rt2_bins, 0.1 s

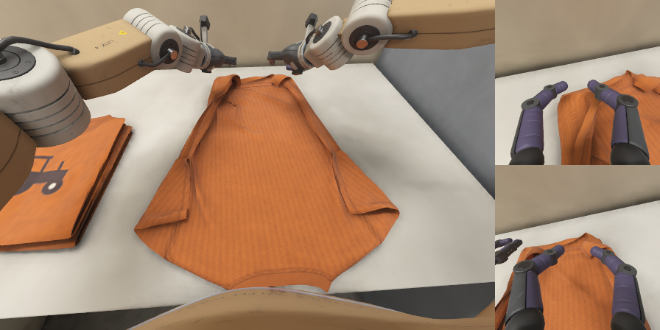R 683 -170 897, 82 17 -55, -2 -94 -33, 40, tips 0 -28 146, 0 28 147. L 738 9 885, 80 -33 -51, -33 -94 9, 30, tips 0 24 146, 0 -23 147. Base. Head -6 54. Camera 118 -8 1185, 57 -6 -82, -10 -99 0

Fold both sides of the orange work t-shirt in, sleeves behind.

0 128 128 128 128 128 128 176 128 128 128 128 128 128 128 128 128 128 128 128 194 128 128 128 128 128 128 128 128 128 128 128
